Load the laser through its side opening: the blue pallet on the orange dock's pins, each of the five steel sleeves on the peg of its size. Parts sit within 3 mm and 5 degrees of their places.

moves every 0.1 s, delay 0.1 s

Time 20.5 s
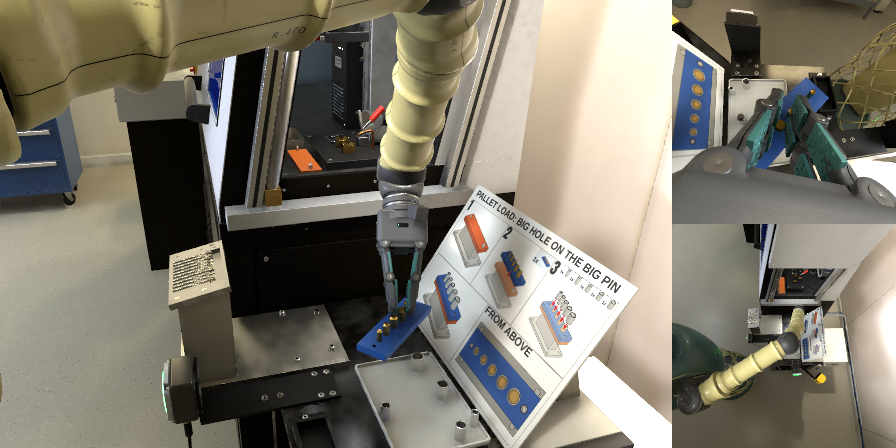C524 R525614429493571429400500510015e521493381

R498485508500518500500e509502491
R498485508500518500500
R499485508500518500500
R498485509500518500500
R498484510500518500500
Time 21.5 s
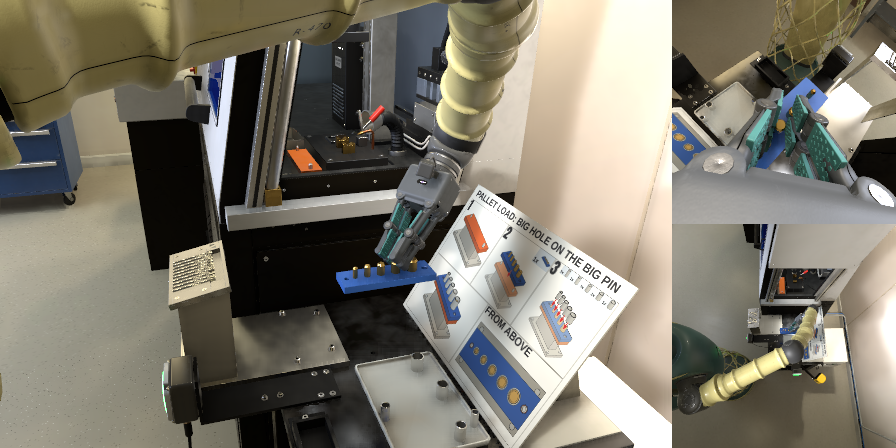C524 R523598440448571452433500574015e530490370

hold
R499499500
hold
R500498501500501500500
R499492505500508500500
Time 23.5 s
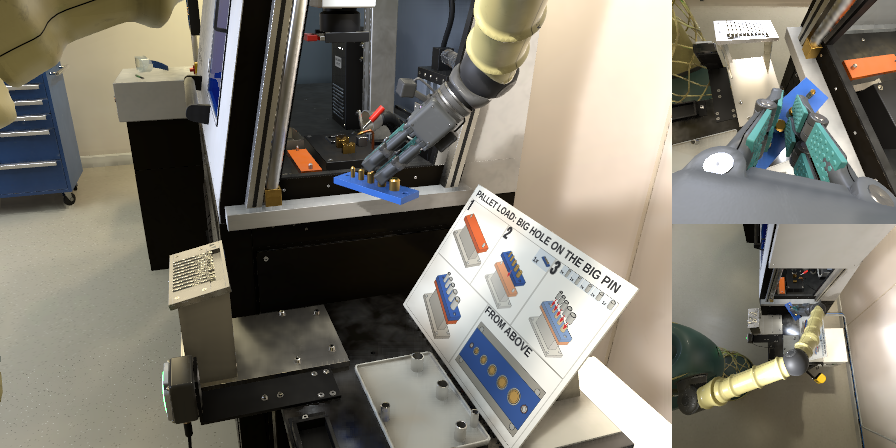C524 R518570470433571522531500595015e533470355

R489487533500518501500
R487490538501518500500
R485494540501516500500
R483496540500513500500
R483499540500512500500
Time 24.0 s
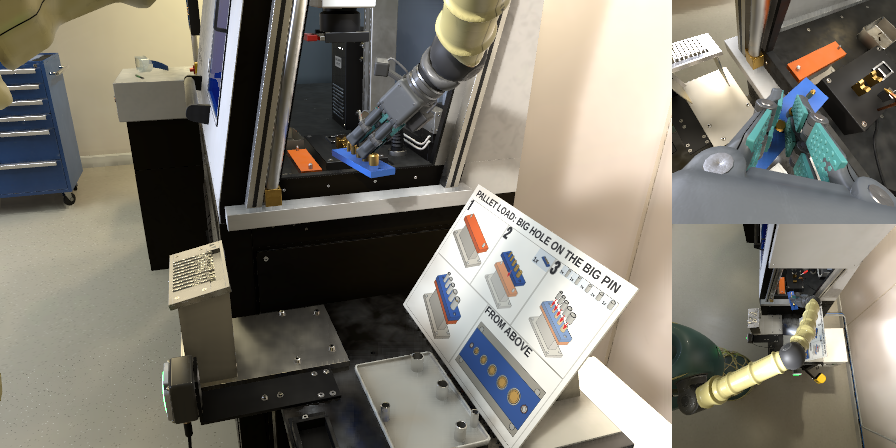C524 R512566488441571539556501583015e528466361

R483500539501511499500
R486500532501509500500
R490500521501506500500
R495499511
R499499503500501500500
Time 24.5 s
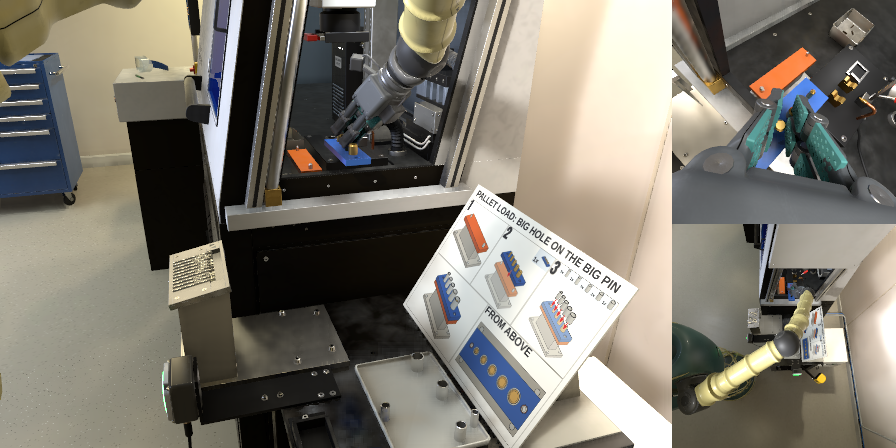C524 R505566505448571548568500573015e519467372

hold
hold
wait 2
R491499506501500500500e498502503
R481500512e493503509
R475502516e489503513
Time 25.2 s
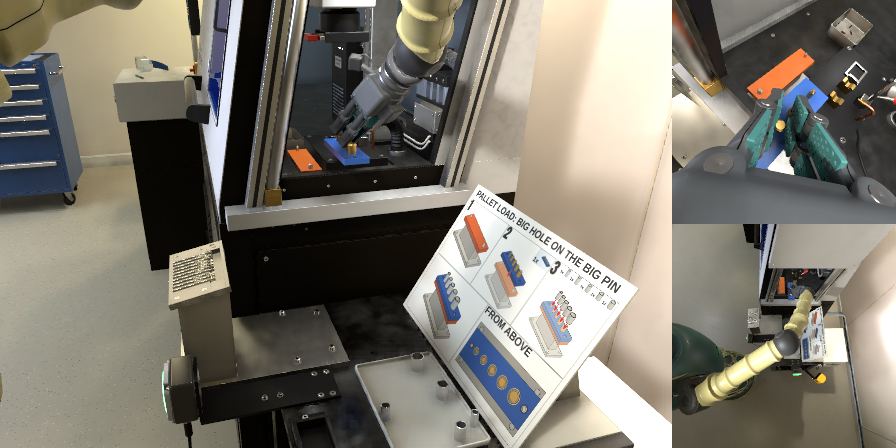C524 R502566507448570549569500573015e517468375

R474501518e487503515
R475501518501501499500e486502515
R475501517e486503515
R475501516
R478502515
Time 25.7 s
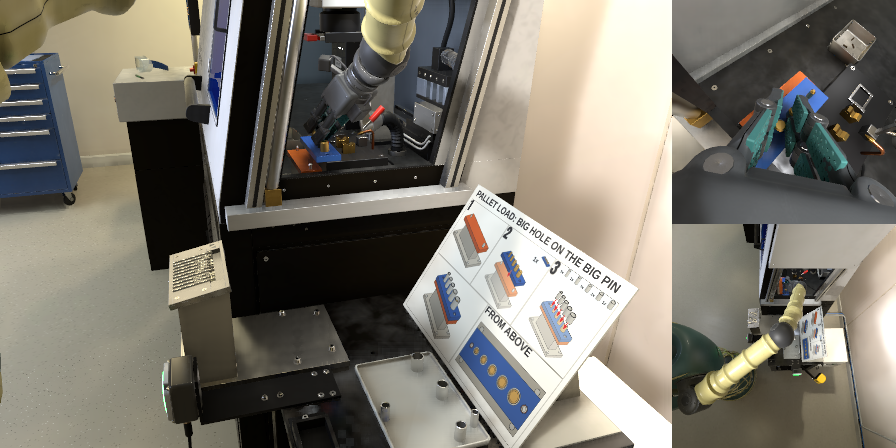C524 R488568517449571549569499572015e509470384

R484504511
R491505506501500500500
R496503501
hold
R500499499
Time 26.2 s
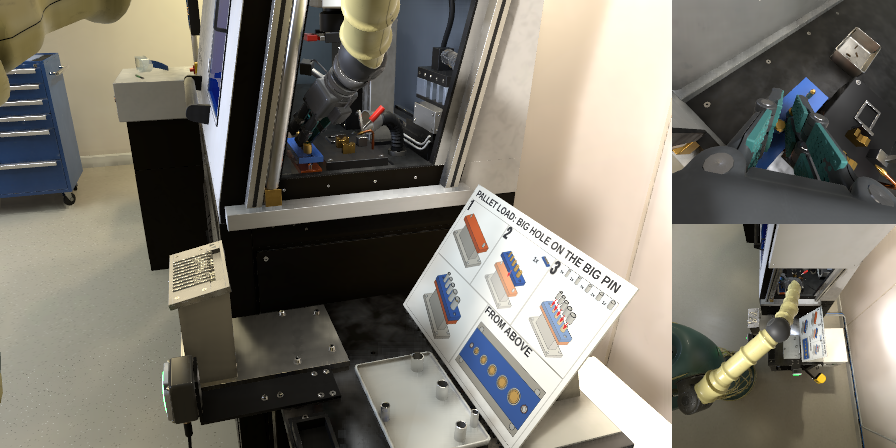C524 R482570521449571550569499572015e506472387

R500499500
hold
R500501500
R500503500
R500504500499500500500
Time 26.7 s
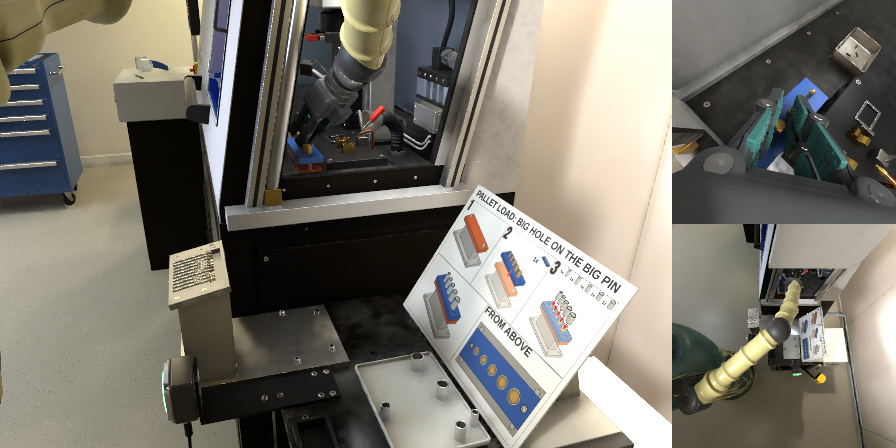C524 R482571521449571550569499572015e506472387

R500504500
R500504500
R500506500
R500505500
R500503500
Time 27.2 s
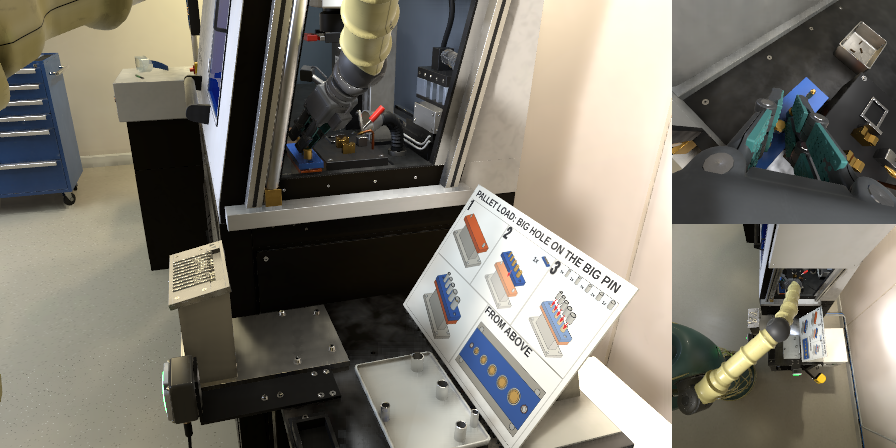C524 R482574521449571549569500572015e506474388

hold
R500502500
hold
hold
R500499500
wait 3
R500500500500500500512
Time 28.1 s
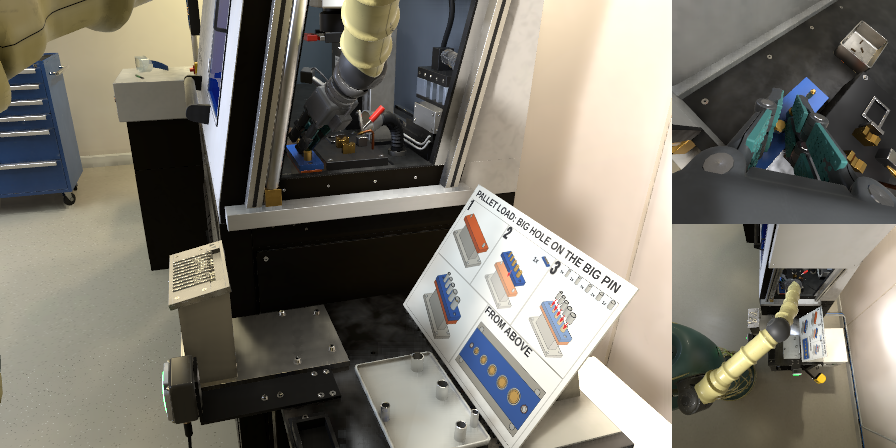C524 R482574521449571549569500572015e506475388

hold
hold
hold
hold
hold
R504492495
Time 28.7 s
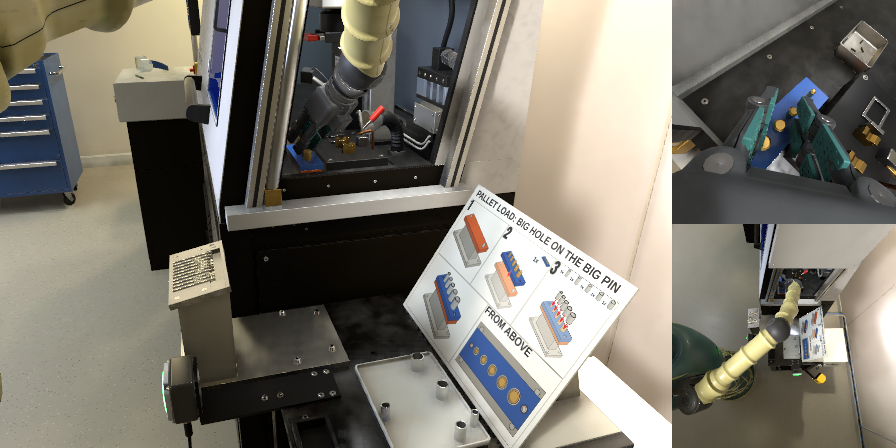C524 R482574521449571549569500572027e506475388

R511485490
R520485481
R527491473
R535495468
R538499465
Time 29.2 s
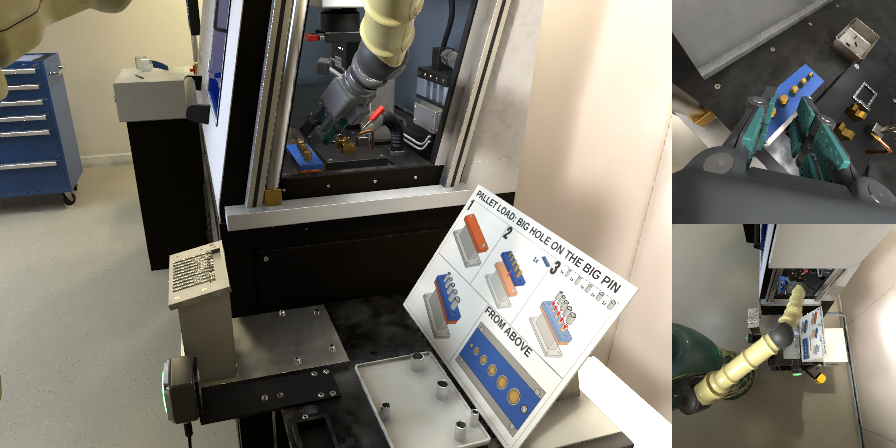C524 R495568510450571549569499572027e515467378

R538501463500501501500
R537502463500502501500e527496466
R536505462500504500500e526496465
R534510460500507500500e524496464
R530516460500511501500e523497462
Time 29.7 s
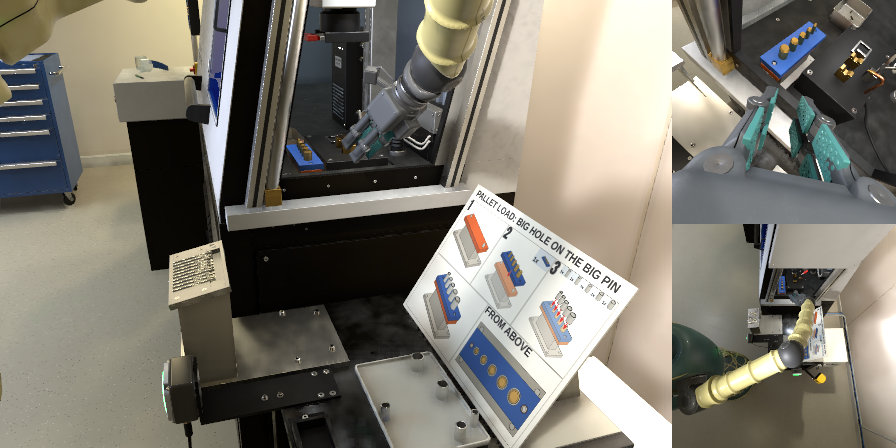C524 R513570491452570552573499568027e527465362

R526520460500514501500e523500462
R521522463501516501500
R517524466501518501500
R514525468501518500500
R513524469501518500500
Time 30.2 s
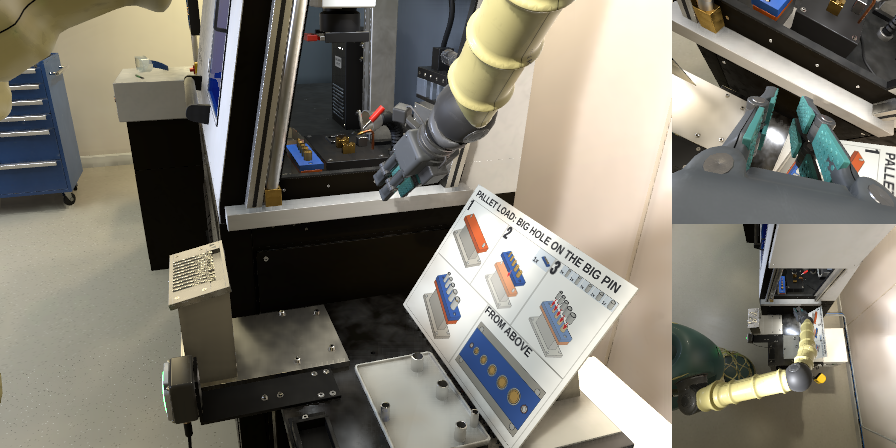C524 R527584469471568567592500540027e541467338

R513525469501518501500
R513525469501518500500
R513525469501519500500
R513525469502519500500
R513525469502518500500
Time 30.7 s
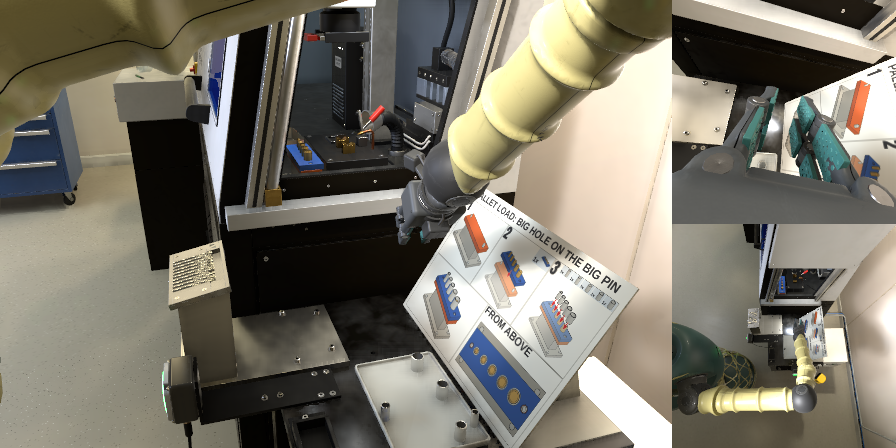C524 R533597453493567574600500509027e550477322

R513524469501518500500e514537465
R513524470501518500500e511537468
R513525470502518500500e509538469
R513525469502518499500e507540469
R513524469502519499500e505538472
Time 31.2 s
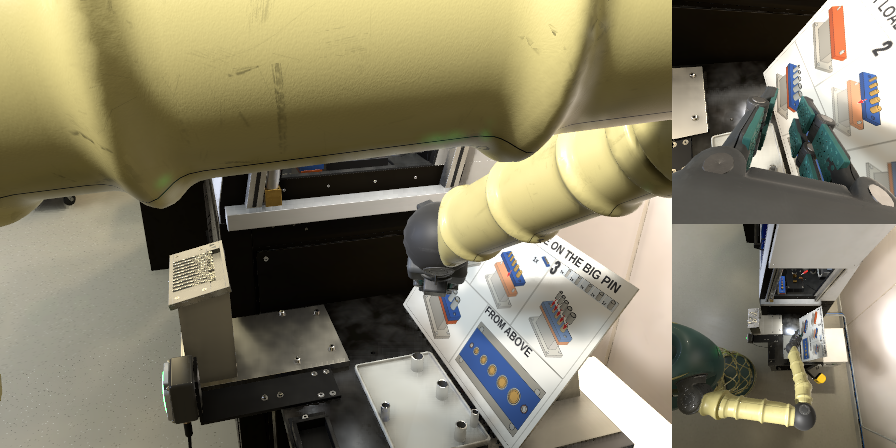C524 R541611435519565574597500475027e557498303

R513526469502519500500
R513525470502518499500
R512525469501518499500
R513526469501518499500
R512530471501516499500
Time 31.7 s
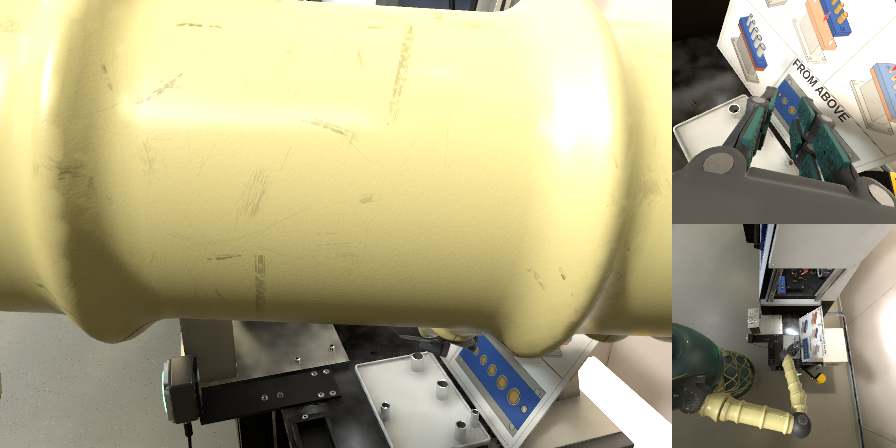C524 R549626416546563562580500440027e558521288

R511532473501513499500
R507528480501507499500
R503521488500503499500
R501511495
R499503499500500500500
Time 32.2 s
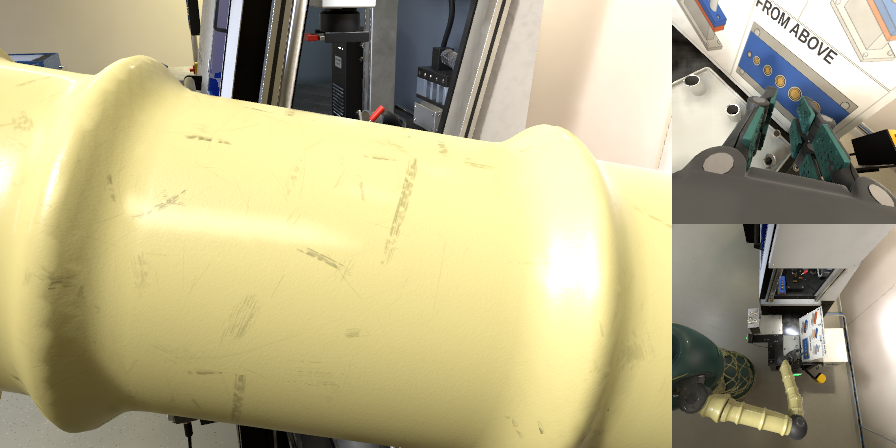C524 R553639406555562556572500430027e557531285

hold
hold
R500507499
R500514498
R500516498
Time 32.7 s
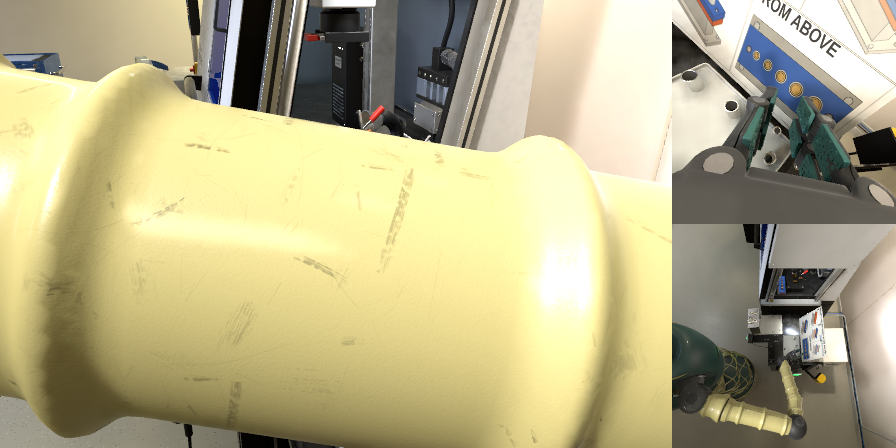C524 R553641406555562557572500431027e557532284

R499514499
R499510500
R500506501
hold
hold
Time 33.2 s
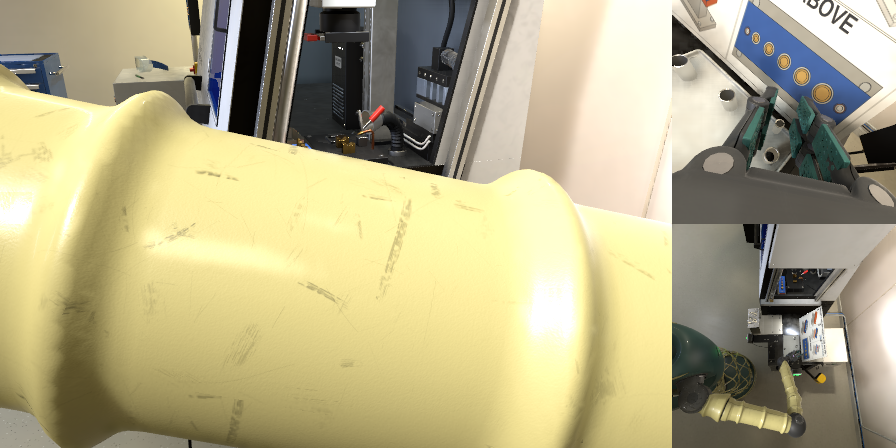C524 R553647406555562557572500431027e556537286

R499499499500500500473
hold
R500500500
hold
hold
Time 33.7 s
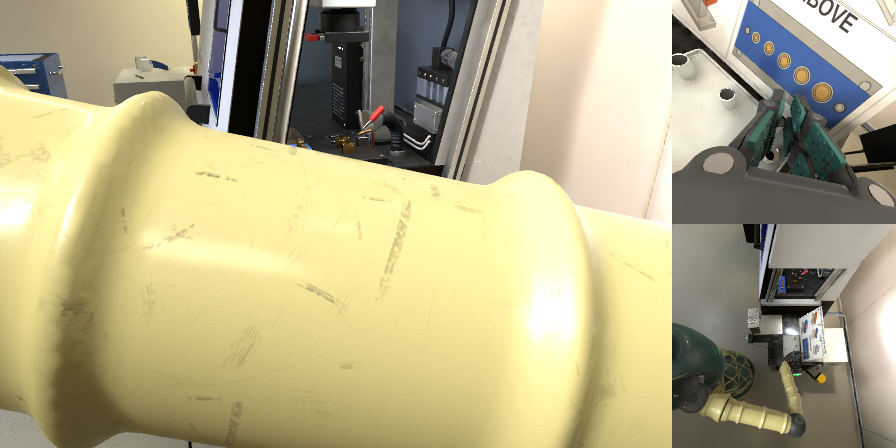C524 R553647405555562557572500431011e556537285

hold
R500488501
R499475502500499500500
R496465508500495500500
R492462516500491500500
R489464525500486500500
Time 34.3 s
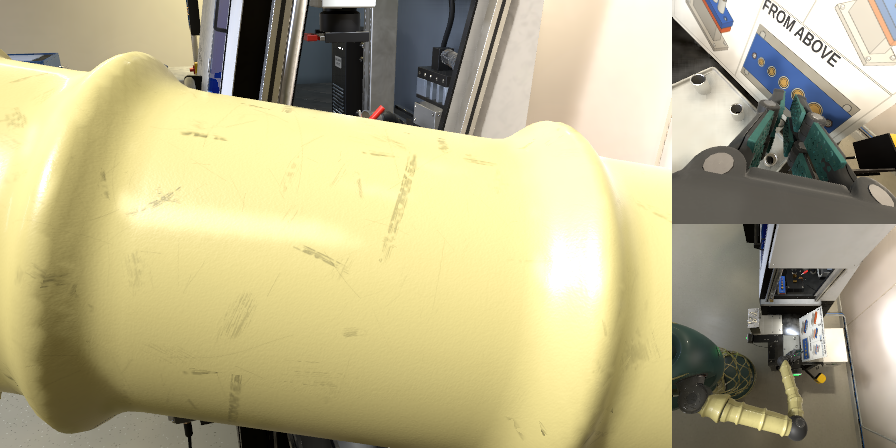C524 R551635408552561560575500434011e557530284

R486468530500483500500
R485471532500482500500
R484471532500481500500
R485470532500481500500
R485470531499481500500
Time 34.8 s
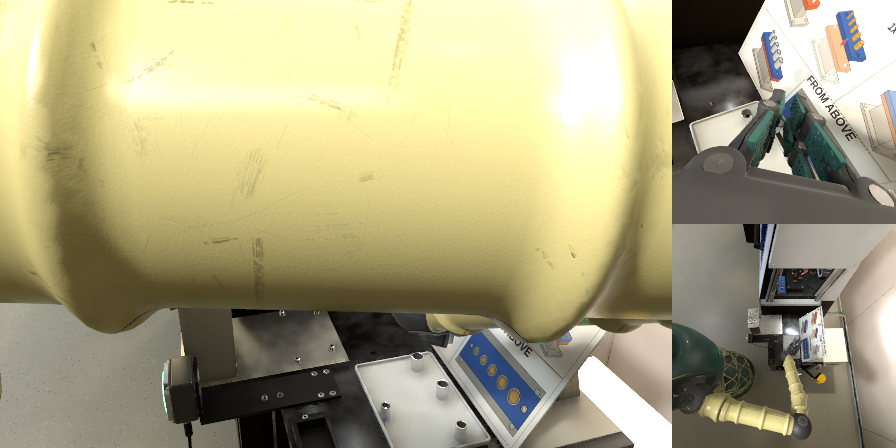C524 R544618424530561573592500462011e559515289

R485471532499481500500
R485471532500481501500
R484471531500481501500
R484470531500481500500
R485471531500482500500
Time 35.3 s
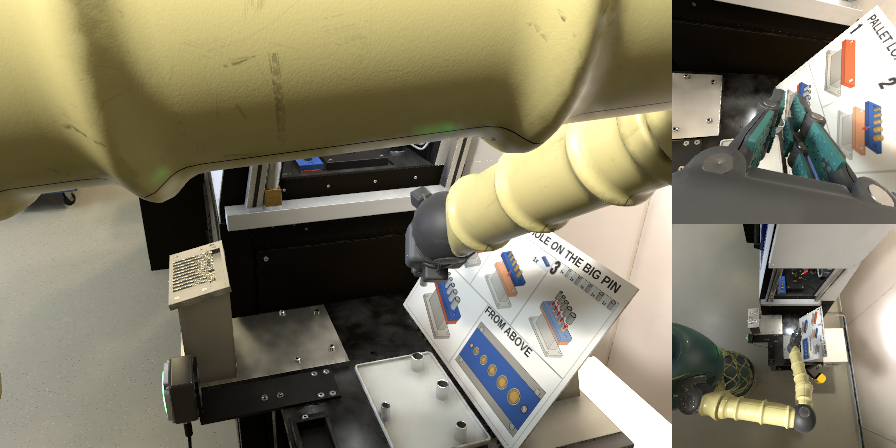C524 R535602442503561579600500497011e557497301

R485471531499482500500
R485471531499481500500
R486471530500482500500
R486471530500482500500
R485471531500482500500e487484530
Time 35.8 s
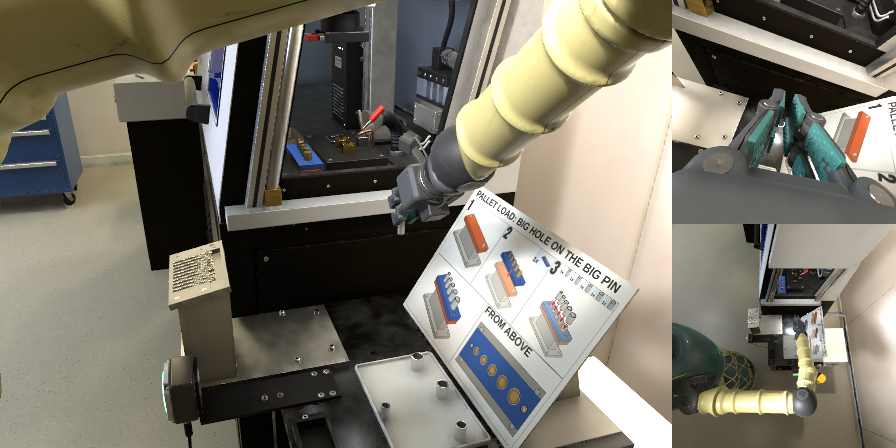C524 R527586459475562575595500531011e551479319

R484471532500482500500
R483471534500482500500
R481472538500483500500
R478476541500484500500
R476481544500487500500
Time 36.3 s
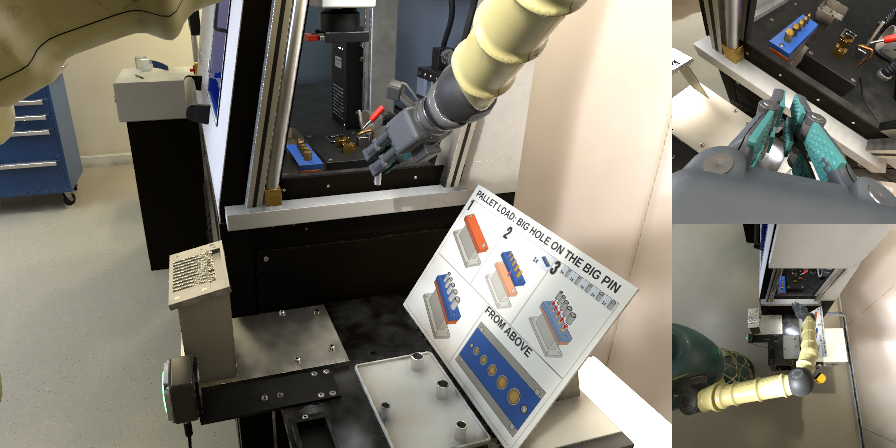C524 R518570478452562562579500562011e543472338

R476485545500491500500e481507542
R475490545501494500500
R474494545501497500500
R473498546
R472500547
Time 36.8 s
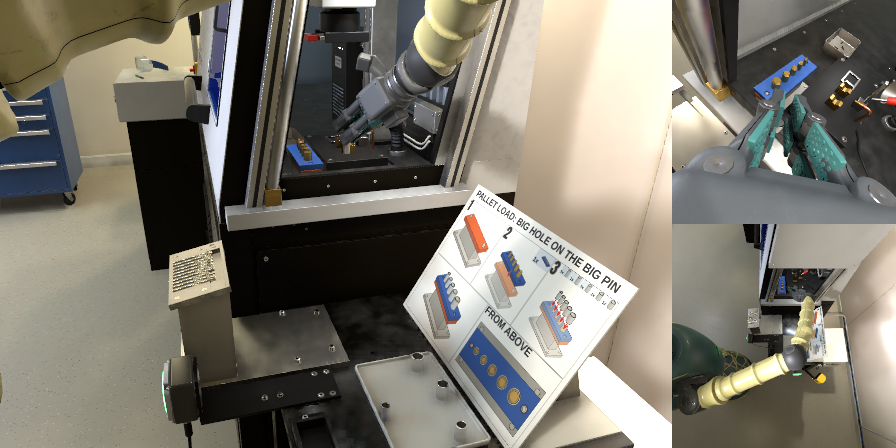C524 R504564503443562554569500572011e531475362

R472500546
R473500545e473517537
R475500540e475517532
R477501534e476514528
R479502527e479510522
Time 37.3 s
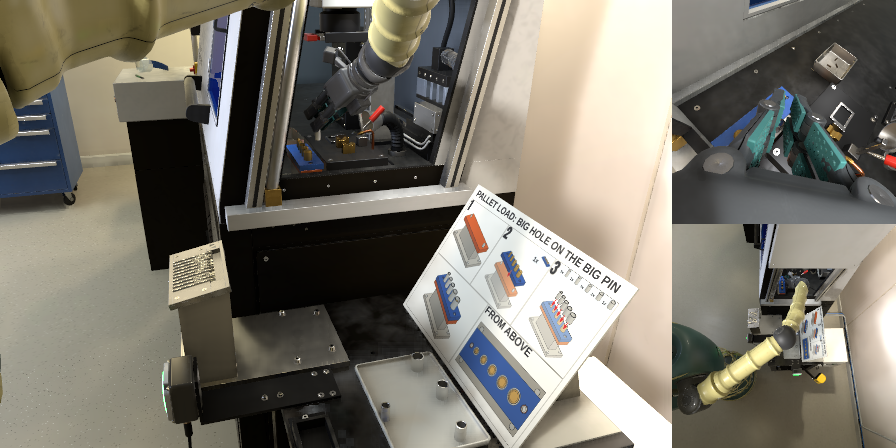C524 R489564527443562554569501572011e515483383

R480502521
R482502516
R484502512
R491501506
hold
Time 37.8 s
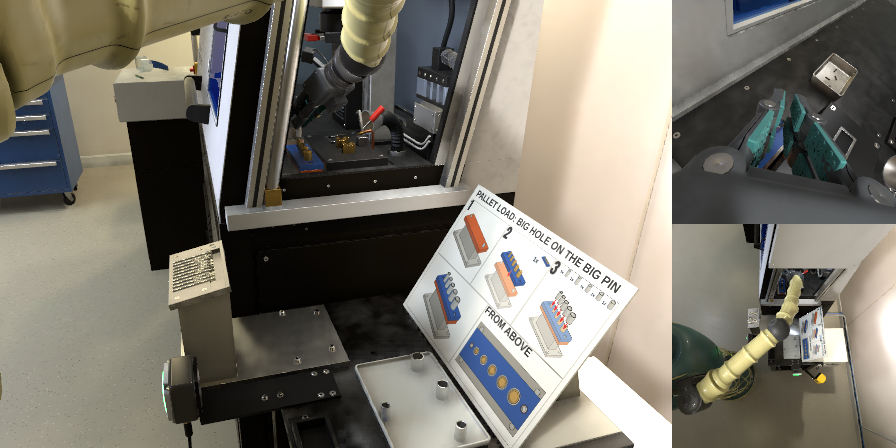C524 R479565537444562555570500572011e505487393

hold
R500500500
hold
R499501500
R499503500
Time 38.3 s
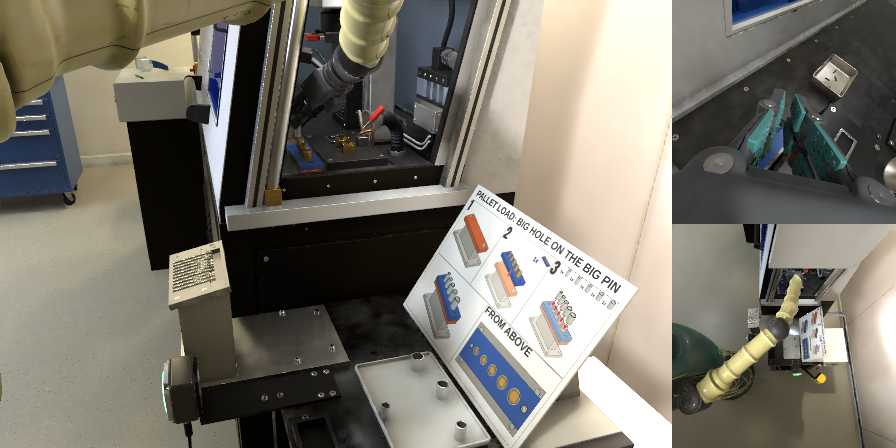C524 R479565537444562555570500572011e505487393

R500505500
R500506500
R499505500
R498505500
R499506501
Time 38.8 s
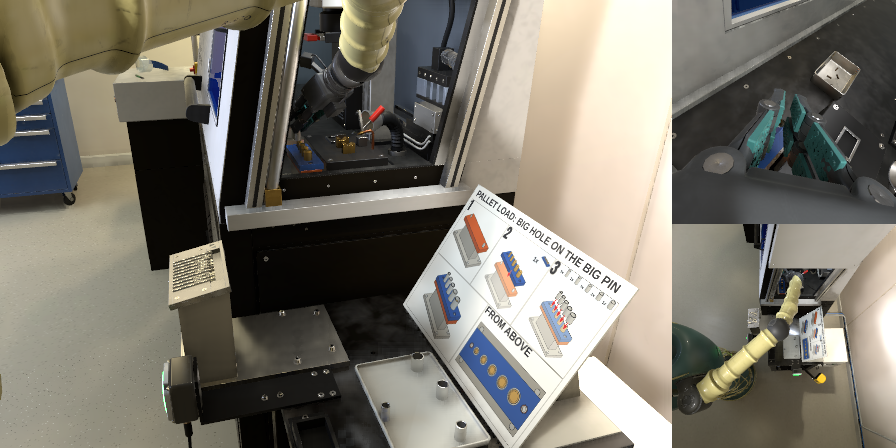C524 R479568537444562555570500572011e505488394

R499506501
R499506501
R499506501
R499506501
R499506501
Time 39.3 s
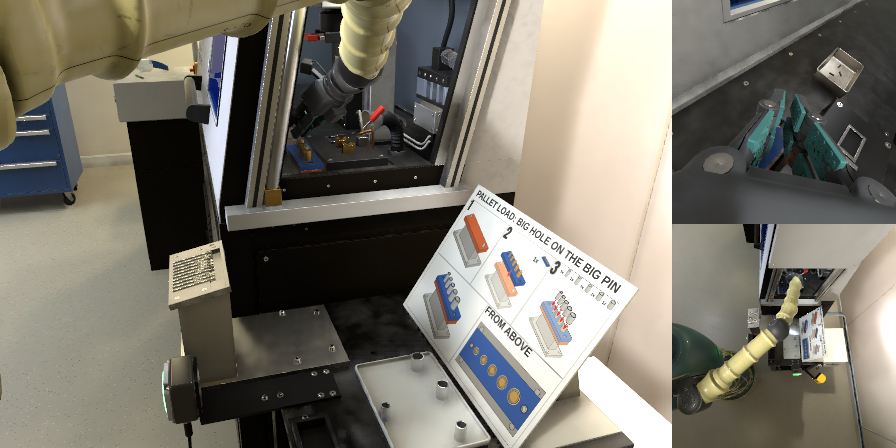C524 R479571537444562555570500572011e505490394

R499505501
hold
hold
R500501501
hold
hold
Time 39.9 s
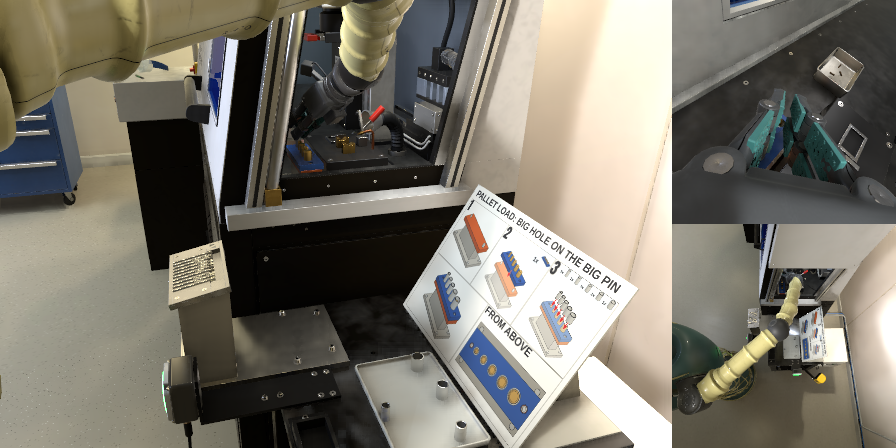C524 R479571537444562555570500572011e505491394

hold
R500500500
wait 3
R500500500500500500510
hold
hold
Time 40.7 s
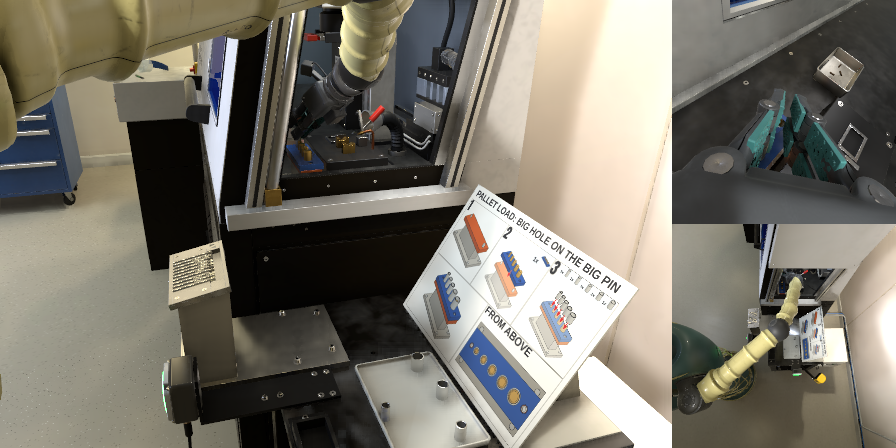C524 R479571537444562555570500572012e505491394

hold
hold
hold
R504494495
R510488489
R518487480
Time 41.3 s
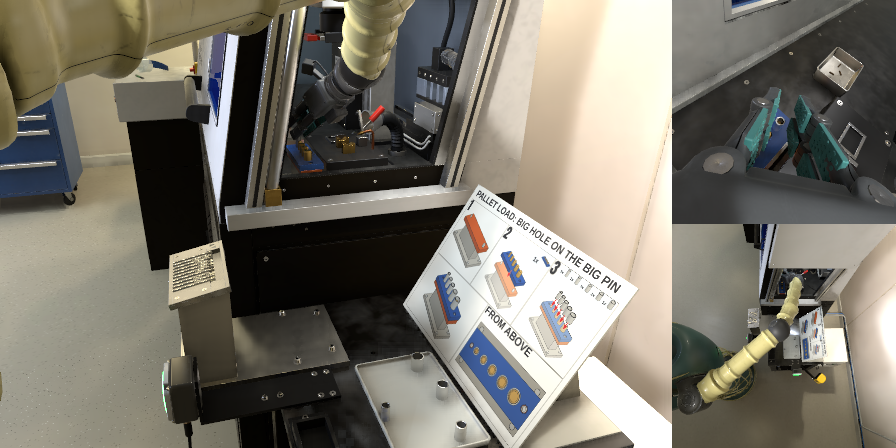C524 R480570536444562555570500572021e506490393

R523491471500500500503
R529495464
R532498460500499501505
R533499458
R533499457e529491464
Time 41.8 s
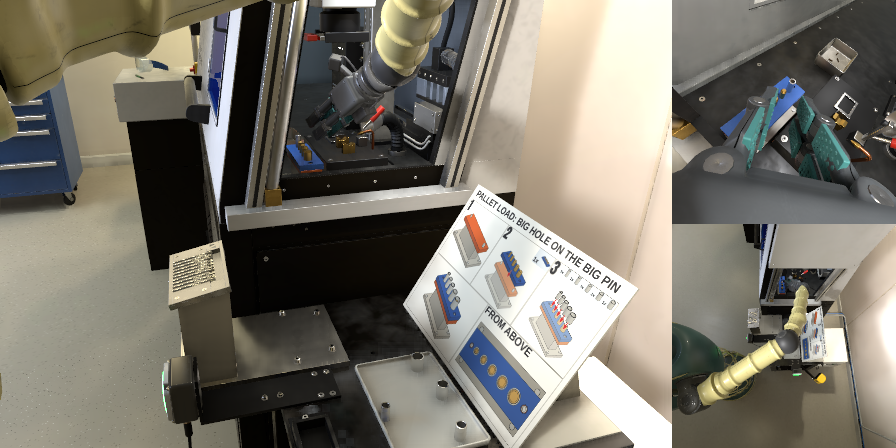C524 R495566518444561555570500572026e519481379

R532499458e527492463
R532501458499500500503e525494463
R529505457e523495464
R526510455e523498462
R521515455
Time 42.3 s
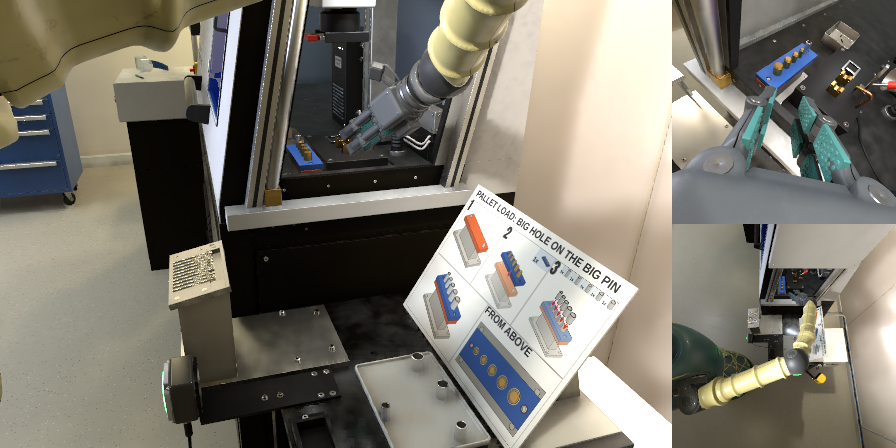C524 R512568494444561555570500571029e534477358

R516521455500500500500
R509527457
R504531458
R501533459499500500500
R500534460
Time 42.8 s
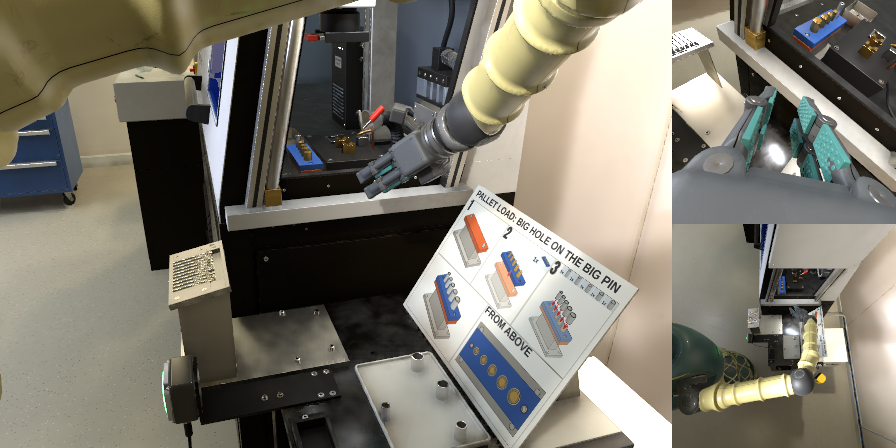C524 R518584467444562556571500571029e547481335

R499534461500500500500
R499534461500501500500e514521470
R499534460
R500534460
R499534461
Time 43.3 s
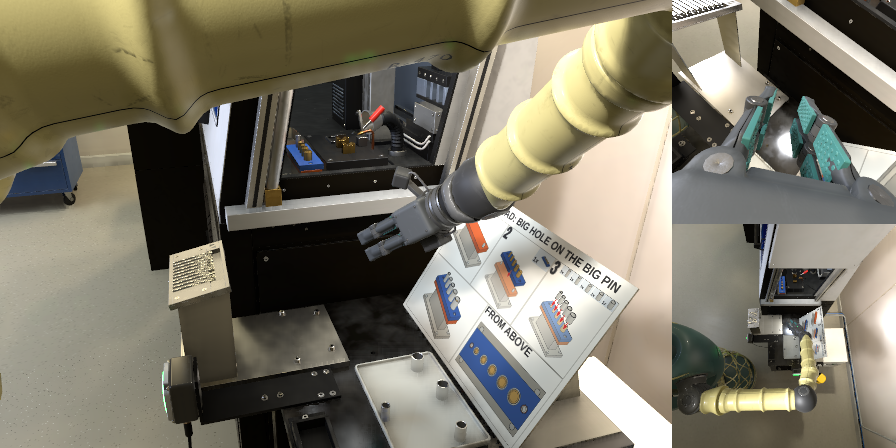C524 R518601447445561557572500570029e553490322

R499534461500501500500
R499534461
R499534460
R499534461499501500500
R499535462
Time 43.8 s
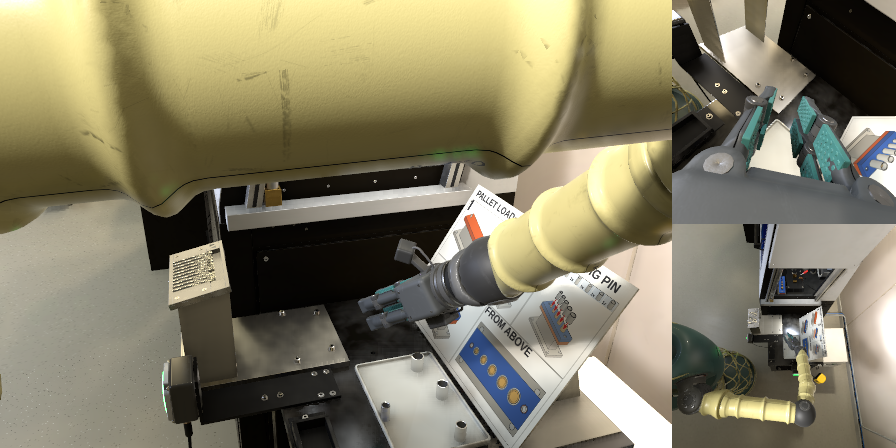C524 R518620425446562557573500569029e557502306

R501535467e503528472
R501534471500500500500e502528477
R502528480e500523485
R501520489e500515491
R500510496e500506497
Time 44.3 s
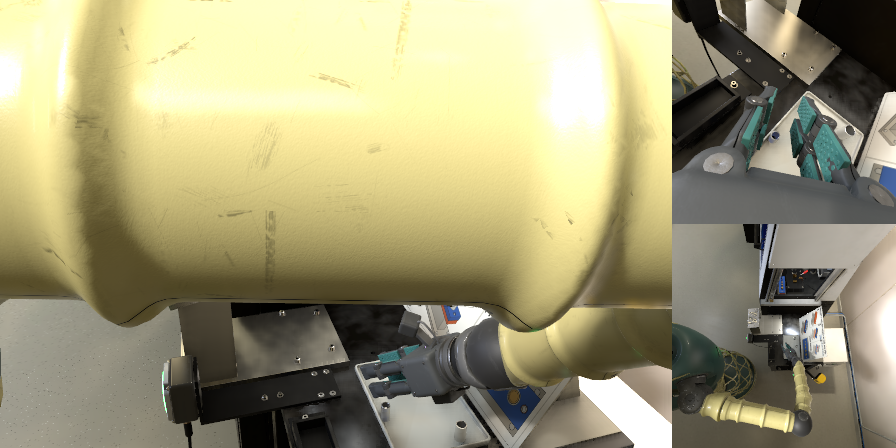C524 R518638409446562558573500568029e559517292

Re500501500
hold
hold
R501508501
R503514502
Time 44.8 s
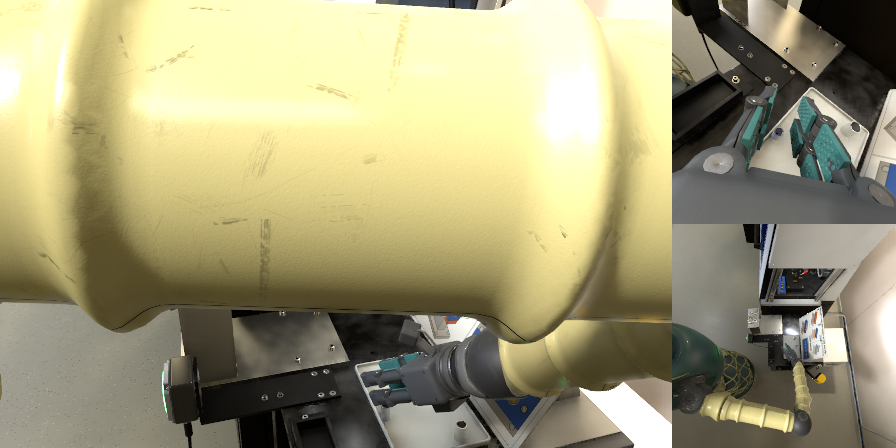C524 R518639409446562558573500568029e559517292

R502516501
R501514500
R500510500
R500506500
R500503501
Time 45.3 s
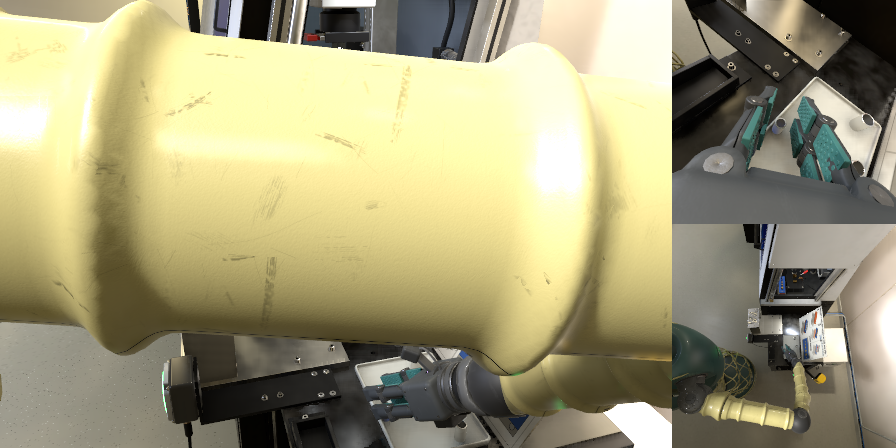C524 R519647409446562557573500568029e558524294

hold
hold
R499499500500500500477
hold
R500500500
